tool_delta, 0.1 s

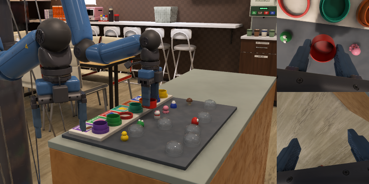R -189 287 701, 0 100 0, 93 0 38, 94. L 42 344 1106, 1 100 0, 55 0 83, 47. Base. Camera 1226, 0 27 96, 100 1 0

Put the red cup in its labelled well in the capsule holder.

R500500500 L535466502500500500497 B500500500
